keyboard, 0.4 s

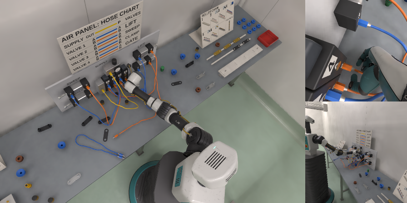R -32 1393 808, -59 81 6, 70 47 54, 12, tips 18 28 108, 18 66 108, 6 44 73, -10 40 65, -21 40 57. Base. Camera 2301, 10 90 43, 99 -11 0

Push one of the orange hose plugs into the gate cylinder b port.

> d12 r14 s4 x2 middle 0 0 2 little 0 -1 1
